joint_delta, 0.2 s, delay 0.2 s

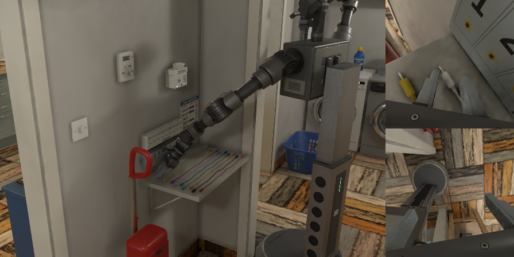R joints -8 142 63 134 -65 64 165, 280 -251 666, 0 0 -100, 34 -94 0, 110. L joints 31 54 -69 54 -14 -34 129, 498 691 26, 38 53 -76, 86 -50 8, 34. Torso joints 930. Base. Camera -1027 1897 966, 68 -65 -34, -69 -73 0

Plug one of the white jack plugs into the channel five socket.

R498503501498502499502500 L507472497432510540481500 B500500500
